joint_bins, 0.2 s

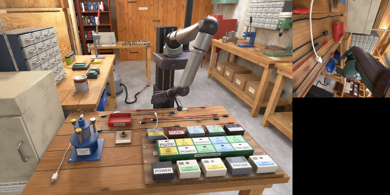R joints -7 72 -19 110 -34 48 100, 239 -179 111, -77 0 -64, 0 -100 0, 14, tips 16 27 124, 15 68 125, 7 43 74, -10 40 66, -22 40 59. Torso joints 905. Base. Camera 1221 -490 670, -87 21 -45, 25 97 -1

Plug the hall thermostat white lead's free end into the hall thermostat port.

129 142 131 118 128 126 133 36 128 128 128 128 128 128 128 128 128 128 128 128 128 128 128 127 128 128 128
